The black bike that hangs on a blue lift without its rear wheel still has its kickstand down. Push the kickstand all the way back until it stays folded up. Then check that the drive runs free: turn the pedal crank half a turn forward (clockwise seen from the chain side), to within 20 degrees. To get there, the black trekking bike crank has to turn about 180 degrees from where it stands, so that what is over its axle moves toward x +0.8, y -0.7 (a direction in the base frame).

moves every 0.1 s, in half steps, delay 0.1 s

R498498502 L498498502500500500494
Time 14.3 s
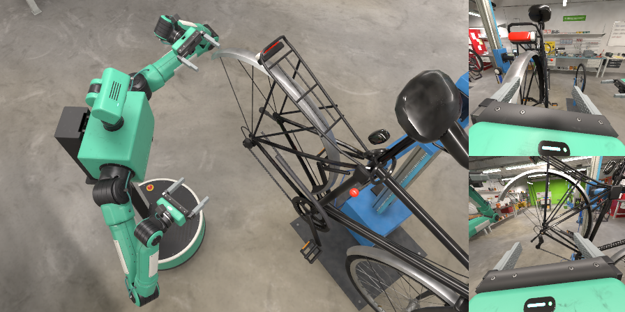C560 R453795390567508574574491433110e395875319 L467747497575508434434518427110e455811589

L501498513498500500500
L508496530496498501488
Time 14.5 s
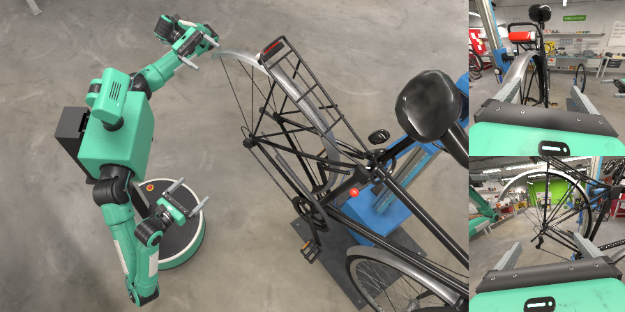C560 R454795390567508574574491433110e395874319 L467747497575507434434517427104e454811590

L515496554493496505500
L522498575488494508485
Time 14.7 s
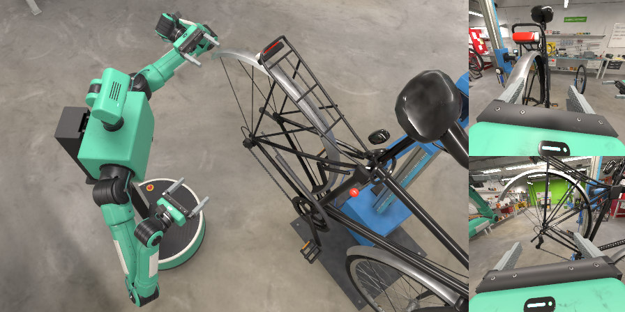C560 R454795390567508574574491433110e395874319 L469747503575507435435514426093e451814593

L529502590484494507500
L532508597484492509482
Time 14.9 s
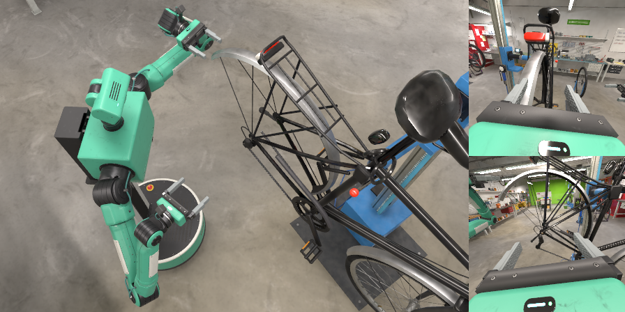C560 R453795390567508574574491433110e395875319 L473747513577505436436508424078e446820598

L532516597481492510500e446566539
L531522593479490510481e448568531
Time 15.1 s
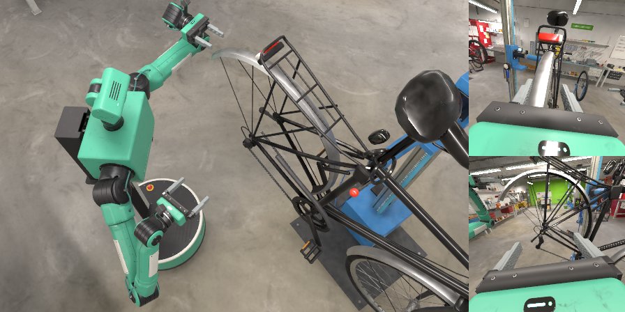C560 R453794390567508574574491433110e395875319 L476749524578504438438500422060e440827603

L533534589479490510500e448570523
L532546585479490512480e454580514
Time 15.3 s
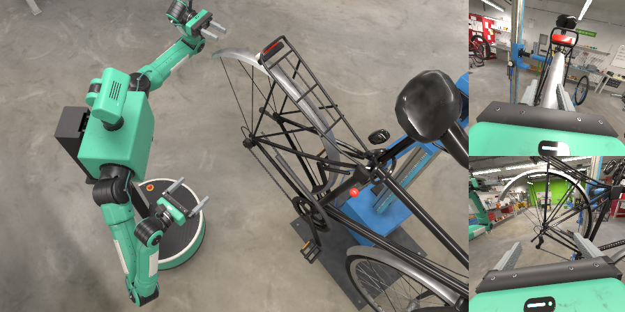C560 R454794390567508574574491433110e395874319 L480753534580502441441491420041e434835606

L530558578477490513500e463588500
L527568572477488513480e472596486
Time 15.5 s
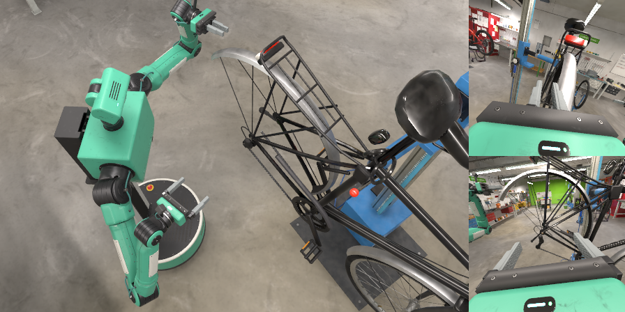C560 R453794390567508574574491433110e395875319 L484759543582501443444481419020e430845606

L525576561475488513500
L524584548475488513500
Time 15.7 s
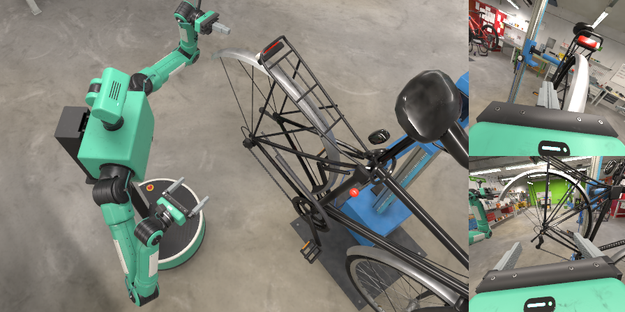C560 R454794390567508574574491433110e395875319 L487768550585500447449471419000e427856603

L520592537477488513500
L518596531477488513500
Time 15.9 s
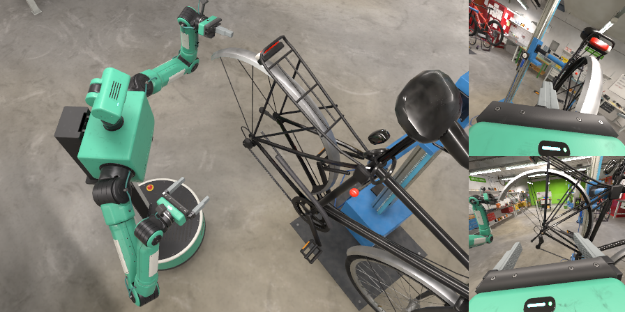C560 R454795390567508574574491433110e395874319 L489778554587499451454461420000e424867599

L516598522477490513500
L513600515477490513500
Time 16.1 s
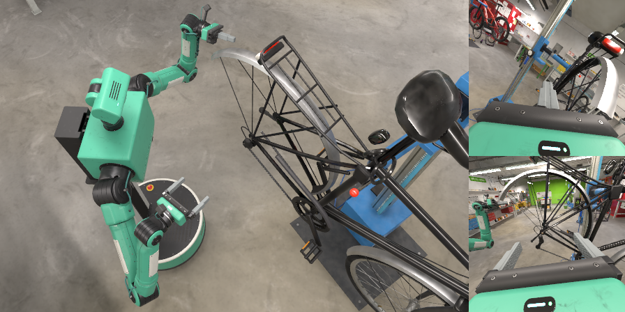C560 R454794390567508574574491433110e395874319 L491789557589499454459452423000e421879593

L513602507479490512500
L512602501479490512500e458588423
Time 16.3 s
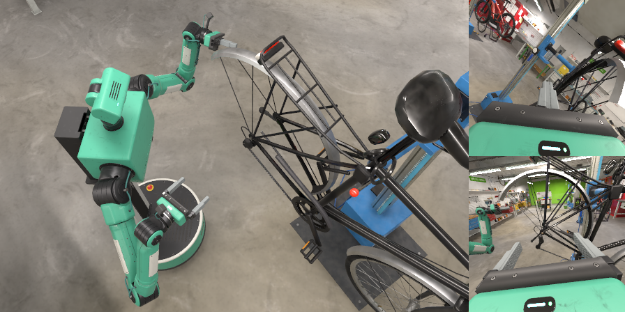C560 R454794390567508574574491433110e395874319 L493801558591499458465443425000e416889585

L513600497479490512500
L511600494479490512500
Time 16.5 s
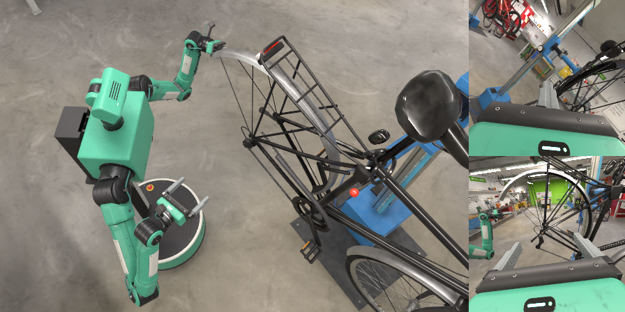C560 R454794390567508574574491433110e395874319 L495812558592500461470436429000e411898576

L510600490479492512500
L511600486479492510500
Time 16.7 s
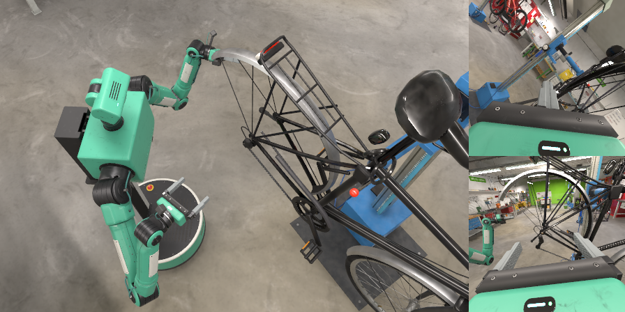C560 R454795390567508574574491433110e395874319 L496823557593501464475429434000e404905567

L514600483479490510500
L515600481479490512500
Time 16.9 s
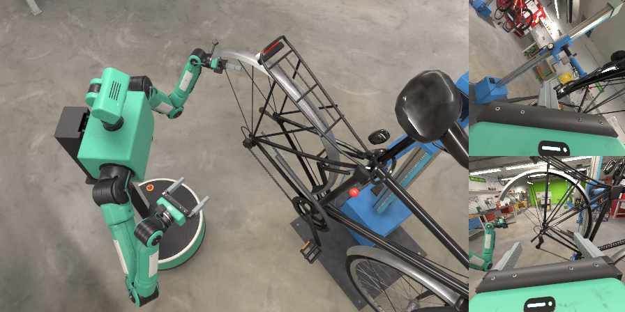C560 R453795390567508574574491433110e395874319 L498835555594502467480423439000e398911557

L515598477479492512500
L516598475479492512500
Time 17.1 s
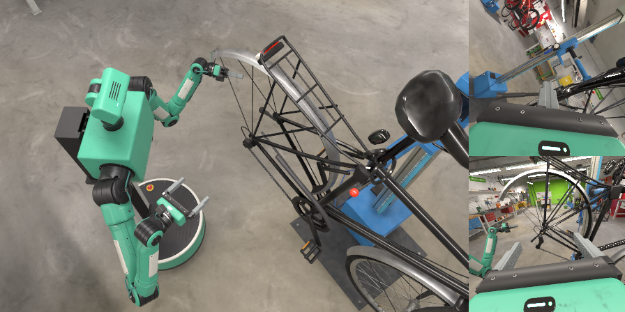C560 R454795390567508574574491433110e395874319 L500846552595504470486418445000e392915548

L518598473479490512500
L521596472477490511500
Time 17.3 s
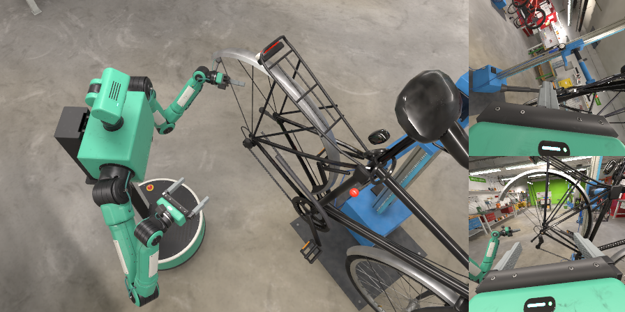C560 R454795390567508574574491433110e395874319 L502857549596506473492413451000e387918538

L523594470477490511500
L528594467477490513500
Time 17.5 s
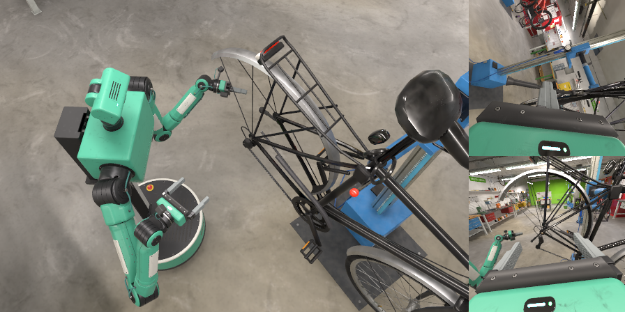C560 R454795390567508574574491433110e395874319 L504867545597508476497409459000e384919528

L533590464475488513500
L537586463475488513500
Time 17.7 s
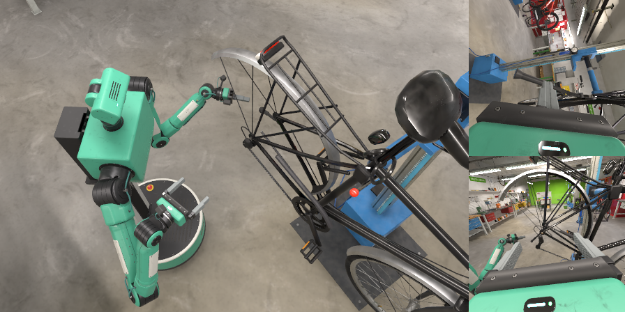C560 R454795390567508574574491433110e395874319 L508878541597510479503405468000e382919517

L544580460472488514500
L551572462472488516500e519494453
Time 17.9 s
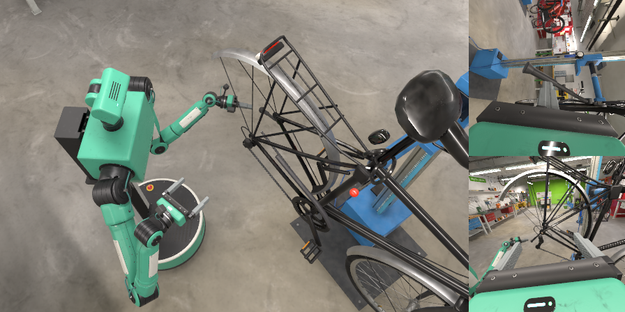C560 R453795390567508574574491433110e395874319 L513887536598513482509403478000e384918508

L557558464477490513500e519498496
L557544472484492509500e528500504
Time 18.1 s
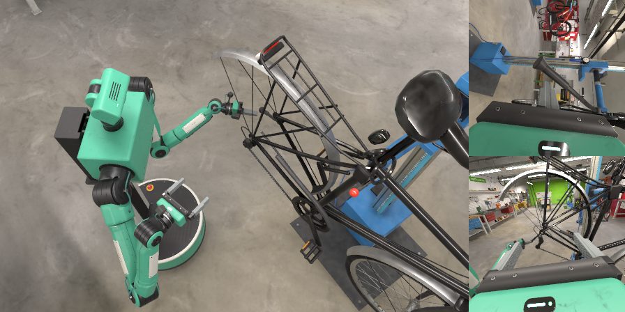C560 R454795389567508574574491433110e395874319 L520894531597517485515402487000e386917507

L557526476491496504500e534500512
L554514479e538498513
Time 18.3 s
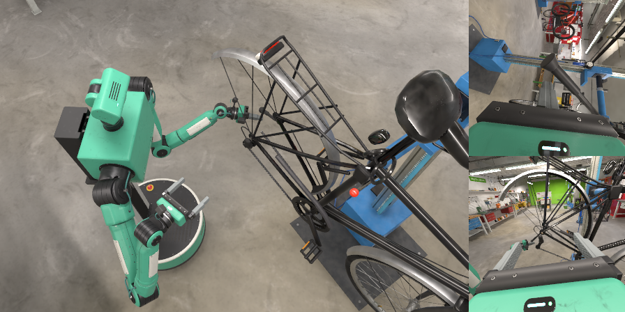C560 R454795390567508574574491433110e395874319 L526897528597519486517402492000e389918508

L546504486e540494503
L537498490e536494496
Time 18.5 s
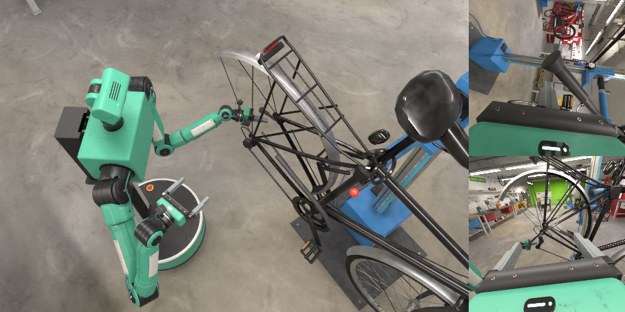C560 R454795390567508574574491433110e395874319 L532898526597519486518402491000e394917509

L521496497
hold
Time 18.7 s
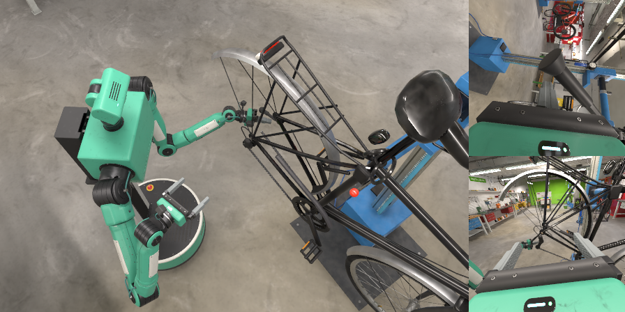C560 R454795389567508574574491433110e395875319 L535897525597519486518402491000e396916508

L500498502
hold
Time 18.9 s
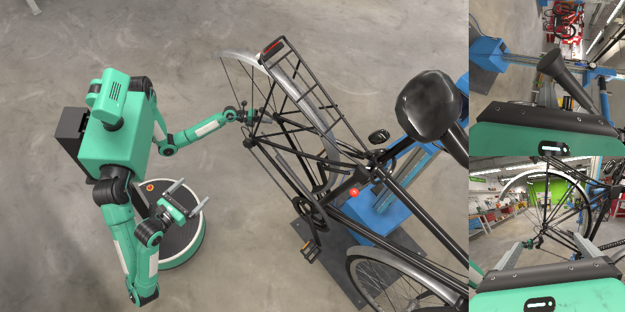C560 R453795390567508574574491433110e395874319 L535897525597519486518402491000e397916508

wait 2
L497498503
L495498505
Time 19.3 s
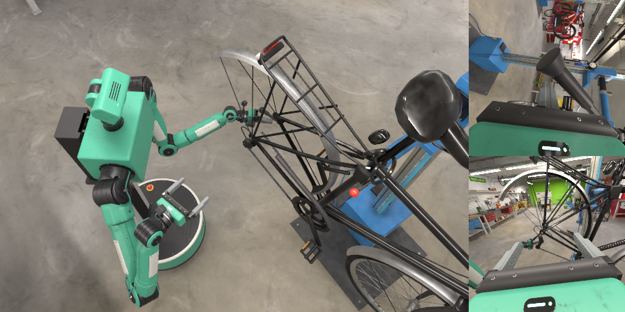C560 R454795390567508574574491433110e395874319 L535897525597519486518402491000e397916508

hold
hold
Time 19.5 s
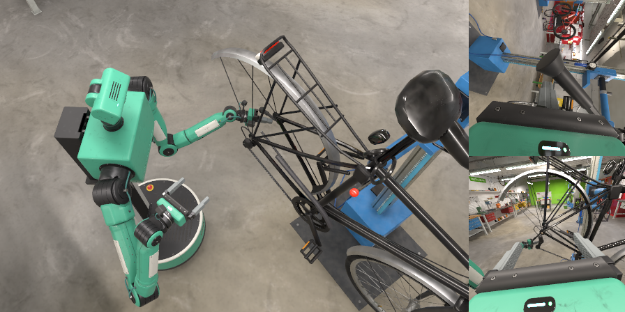C560 R454795390567508574574491433110e395874319 L535897525597519486518402491000e396916508

L497496503
L489488512504502501500
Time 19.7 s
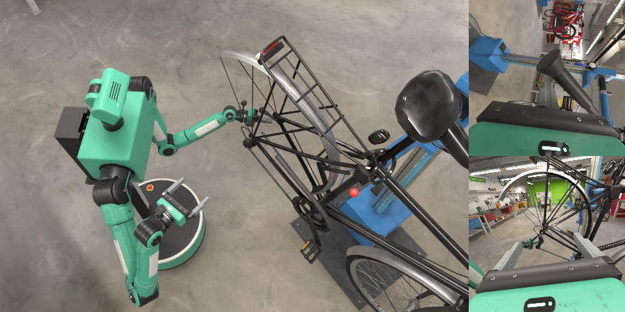C560 R454795390567508574574491433110e395874319 L534897526597519486518402491000e396916508

L481480520508502500500
L474474527512502501500
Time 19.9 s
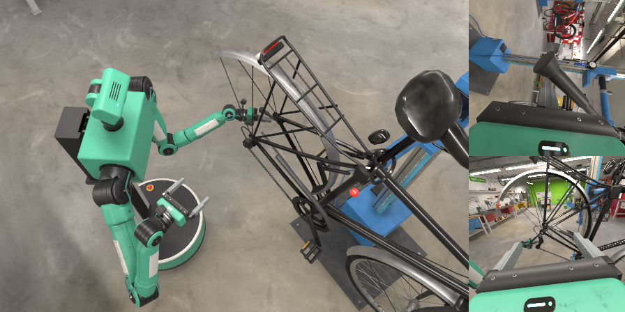C560 R454795389567508574574491433110e395874319 L533895528597519486518402488000e396917510

L471466530514504501500
L468458534516506500500
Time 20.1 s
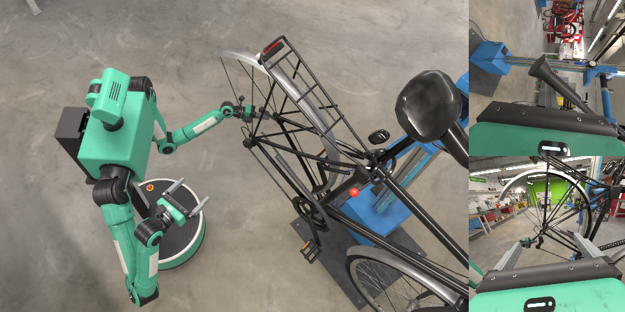C560 R454795389567508574574491433110e395875319 L530892530597521485518403483000e395917514

L463448537518506500500
R495498503 L458438540522506501500
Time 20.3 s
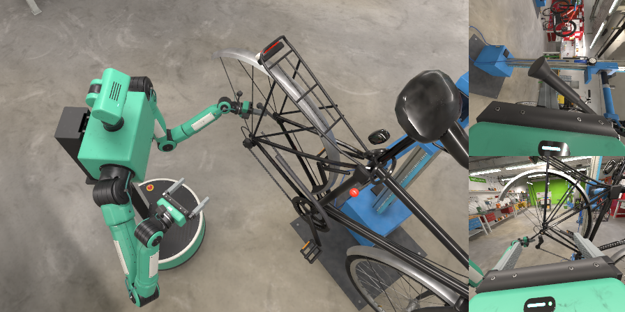C560 R454795389567508574574491433110e395874319 L526887534596522485518405475000e394918519

L458428540525506499500
L461422538527506500500
